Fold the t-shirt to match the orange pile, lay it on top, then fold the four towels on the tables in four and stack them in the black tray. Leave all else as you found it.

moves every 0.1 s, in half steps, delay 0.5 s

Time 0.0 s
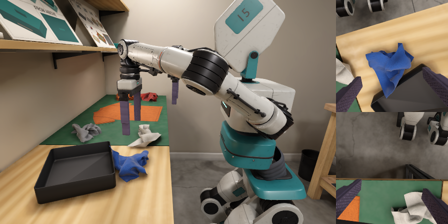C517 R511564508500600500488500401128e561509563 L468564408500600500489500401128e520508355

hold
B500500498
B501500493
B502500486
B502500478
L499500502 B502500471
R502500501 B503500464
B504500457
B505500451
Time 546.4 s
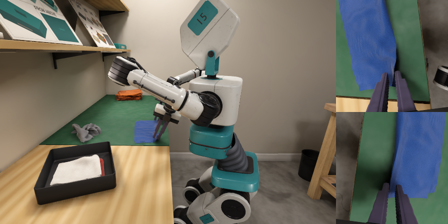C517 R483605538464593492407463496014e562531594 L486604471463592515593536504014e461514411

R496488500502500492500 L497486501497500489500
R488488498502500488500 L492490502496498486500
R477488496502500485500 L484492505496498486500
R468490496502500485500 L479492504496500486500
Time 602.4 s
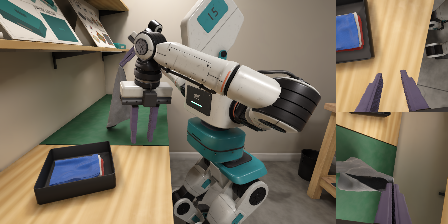C517 R437516505433572484427432499002e490519569 L481561375488598516593505536038e552519330

hold
hold
hold
hold
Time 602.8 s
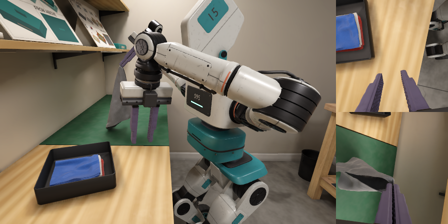C517 R437516505433572484427432499002e490519569 L481561375488598516593505536038e552519330

hold
hold
hold
hold
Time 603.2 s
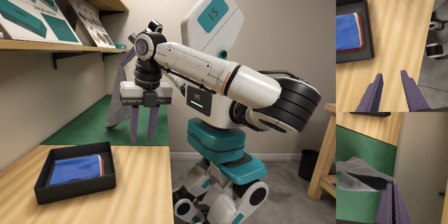C517 R437516505433572484427432499002e490519569 L481561375488598516593505536038e552519330

hold
hold
hold
R499500497 B500500499
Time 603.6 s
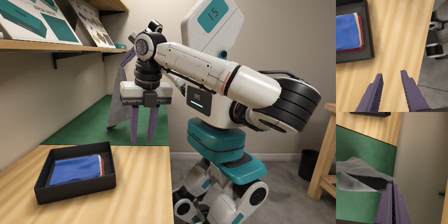C517 R437516505433572484427432499002e490519569 L481561375488598516593505536038e552519330

L499500502 B500500498
R499500497 B500500497
R497500496500498500500 L496500503 B500500496
R497500494 L496500503 B500500494
R498500492499498502500 L495500504500502500500 B500500493
R498498492499498502500 B500500492
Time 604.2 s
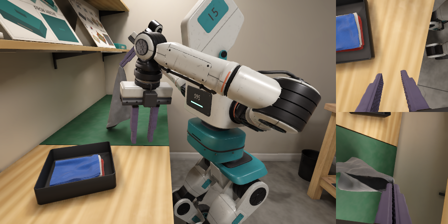C517 R437516505433572484427432499002e490519569 L481561375488598516593505536038e552519330

R497498489500496500500 L498500503 B500500491
R494500485 L498500503 B500500490
R494500483500496500500 L496500503 B500500489
R494500483 L496500503500502500500 B500500488
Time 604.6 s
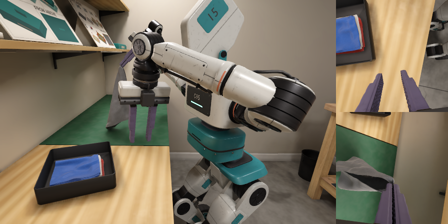C517 R437516506433573484427432499002e491519570 L479561376488598516593505535038e549519331

R493500480500496500500 L497500505 B500500486
R491500479500494500500 L498500503 B500500485
R492500477499494502500 L496500503 B500500485
R491500475499494502500 B500500484
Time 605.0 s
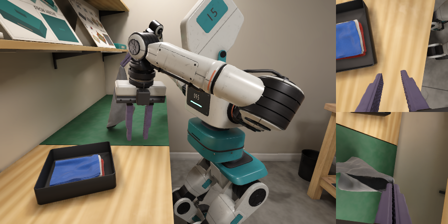C517 R437516507433572485427432500002e493518571 L476561380489598517595505532038e545519332

R491500472502494501500 L498500503500502500500 B500500483
R489500471500494500500 L498500503 B500500482
R489500471500494500500 L498500503 B500500481
R488498468499492502500 L498500503 B500500480
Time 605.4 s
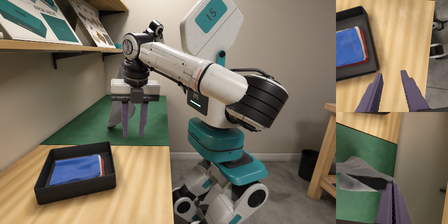C517 R438516508433573485427432500002e496517572 L473561384490598517596505527038e539519333

R487498465499492502500 B500500480
R487500465500492500500 L499500502 B500500479
R487500463500492500500 L499500502500502500500 B500500478
R487500463500492500500e490486485 L498500503 B500500478
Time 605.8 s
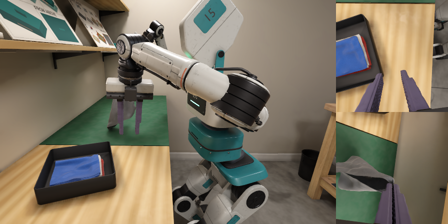C517 R438516509432572486427432501002e500515573 L468561390491598518598505521038e532518335

R487500463500490500500e490488485 B500500477
R486500460499490502500e486490483 L499500502 B500500477
R484500459499490502500e485490482 B500500476
R484500459500490500500 B500500476
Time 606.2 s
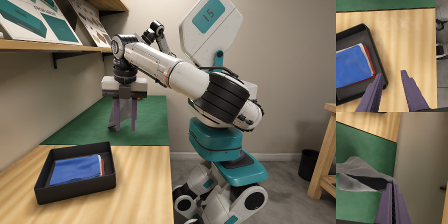C517 R438516509432572486427432501002e504513574 L464561397492598518599505515038e524518338

R487500458500490500500 L499500502 B500500476
R485500457499490502500 B500500476
R483500456499490502500 B500500475
R483500456500490500500 B500500475
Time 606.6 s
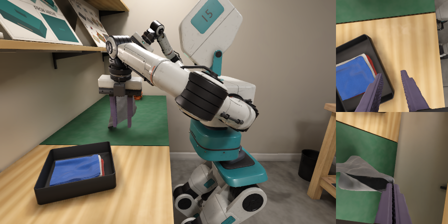C517 R438516510432572486427432501002e509511575 L460561404494598519600505507038e515518342

R483498456500490500500 B500500475
R483500456500490500500 L500500500 B500500475
R483500456499490502500 B500500475
R484500454499490502500 B500500476
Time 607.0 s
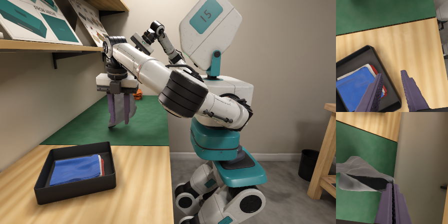C517 R439516510432572487427432501002e514509575 L456561412495598519600505501038e506518346

R483500456500490500500 B500500476
R484498454500490500500 B500500476
R485498457500490500500e485488478 B500500476
R485500457499490502500 L501500498 B500500476
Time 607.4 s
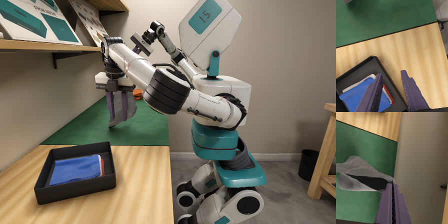C517 R439516511432572487427432501002e518507574 L452561421496598520600505492038e498518351

R484500459499490502500 B500500477
R484500459500490500500 B500500478
R482500458500492500500 L501500498 B500500478
R484500459500492500500 B500500478
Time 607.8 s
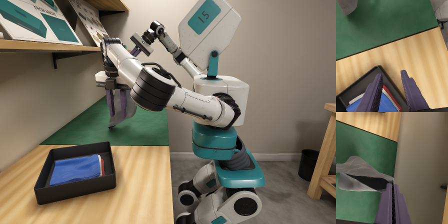C517 R439516510432572487427432501002e521505573 L450561430498598520599505485038e490518356

R486500460499492502500 L499500497 B500500479
R488500461499490502500 B500500480
R487498463500490500500 L499500497 B500500481
R486500464500492500500 L502500497 B500500481
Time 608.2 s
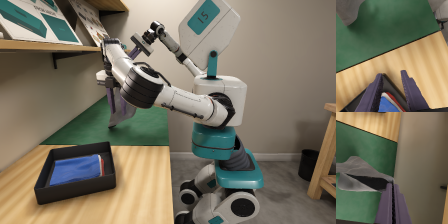C517 R439516510432572486427432501002e525504571 L448561438499598520597505478038e483518362

R487500465502494501500 L502500497500498500500 B500500482
R489500466501492503500 L501500498 B500500483
R488498468499492502500 L499500497 B500500484
R487500470500494500500 L499500497 B500500485
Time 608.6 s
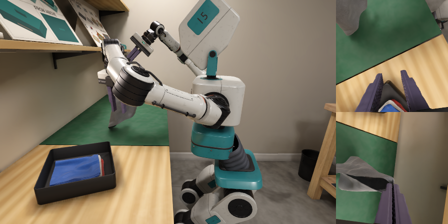C517 R438516510432572486427431501002e528503569 L447561445501598520596505471038e477518367

R489500471500494500500 L500500496 B500500486
R491500472500494500500 B500500487
R491500475500494500500 L502500497500498500500 B500500488
R490500476500494500500 L500500496 B500500489
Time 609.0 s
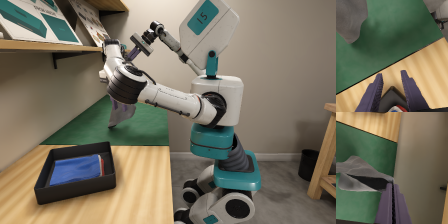C517 R438516509432572486427431501002e530502567 L447561451502598520594505467038e472519372

R492500477500494500500 B500500490
R493500480 L499500497 B500500491
R494498483499496502500 L500500496 B500500492
R494498483499496502500 L501500494500498500500 B500500493
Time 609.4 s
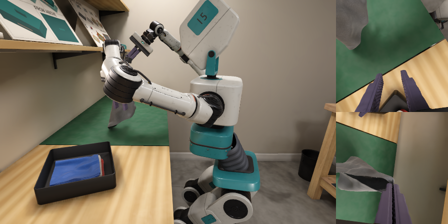C517 R438516508432572486427432500002e531502565 L446561456502598520593505463038e469519375

R494500485500496500500 L500500496 B500500495
R495500488e498494492 L498500495 B500500496
R496500491500498500500e499494493 L498500495 B500500497
R498500492 L500500496500498500500
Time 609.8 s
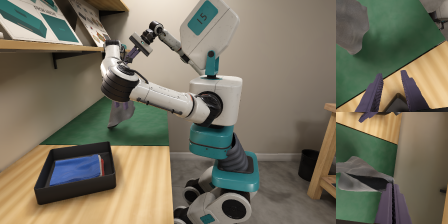C517 R438516508433572486427432500002e532502563 L446561459503598520592505461038e466519378

R498500495 L502500497
R498500495500498500500 L500500496e506494494
L500500496
R499500497
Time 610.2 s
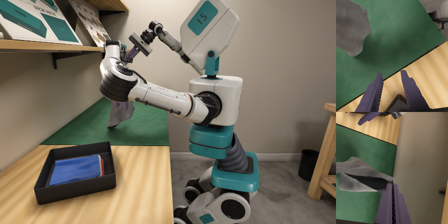C517 R437516507433572485427432500002e532501562 L446561460503598520592505460038e465519378

hold
hold
hold
hold
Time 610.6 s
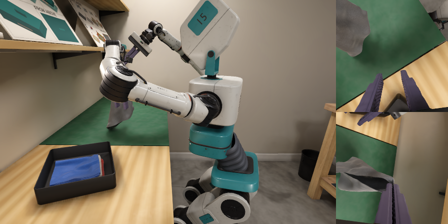C517 R437516505433572484427432499002e532501561 L446561459503598520592505461038e466519378

hold
R500502500498506503500
R500506500494510506500
R497506501493512508500
R496506503493514508500
R497506501493516508500
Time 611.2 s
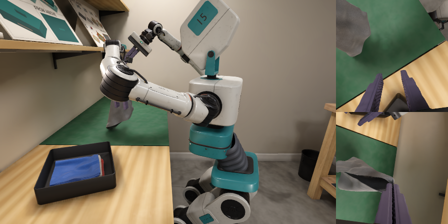C517 R437516505433572484427432499002e532501561 L446561459503598520592505461038e466519377

R500508500493516508500
R499508502492516509500
R496508503492518509500
R497508501492518509500
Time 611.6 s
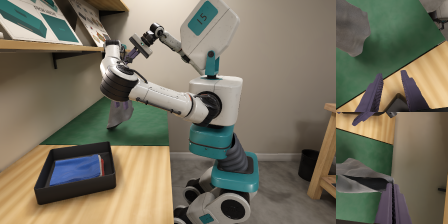C517 R436517505429569487430429507002e533501563 L446561459503598520592505461038e466519377

R498508499492518509500
R498508503490520510500
R498508503489522512500
R498510503490522513500
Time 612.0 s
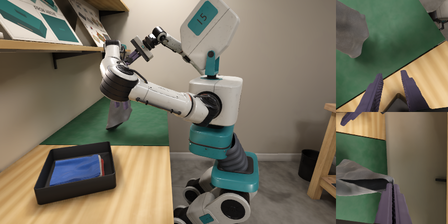C517 R436519506423563492437425519002e535501564 L446561459503598520592505461038e466519377

R496510503491522511500
R498510503490524510500
R498510503489524512500
R498510503489524515500
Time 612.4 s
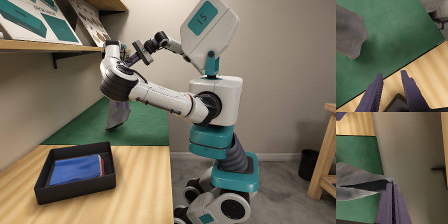C517 R435520506418558499445423531002e535500564 L446561459503598520592505461038e466519377

R497510505489526515500
R497510505488526514500
R497510505488526514500e487490470
R499512506488528514500
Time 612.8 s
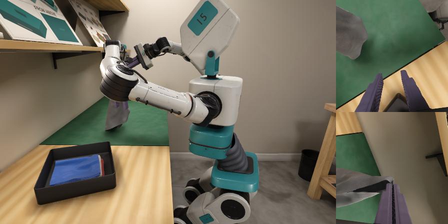C517 R435523507414551509458421545002e535498562 L446561459503598520592505461038e466519377

R499510506488528514500
R499512506488528514500
R499512506487528515500
R499512506487528515500
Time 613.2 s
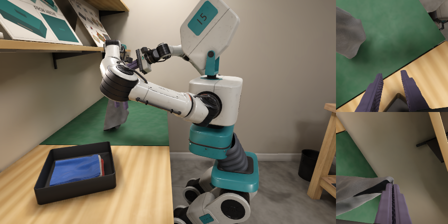C517 R434525508412542523479423560002e532497557 L446561459503598520592505461038e466519377

R498510508487530515500
R498510508488530516500
R499512506488530516500
R499512506488526514500
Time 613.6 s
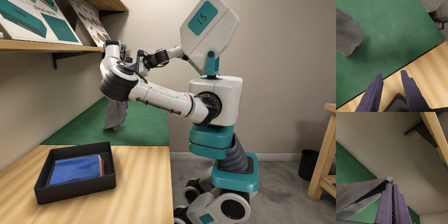C517 R434528509415535538501428569002e528496550 L446561459503598520592505461038e466519377

R499512506490522510500
R499512511495514504500
R499514511
R499514513502504497500
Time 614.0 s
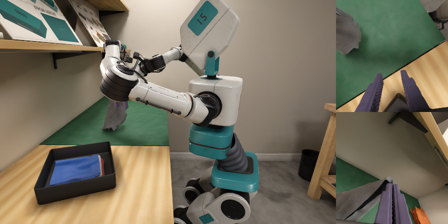C517 R434530510420530552522435573002e522498541 L446561459503598520592505461038e466519377

R499516513
R498514515504504497500
R498514515505504496500
R500514516
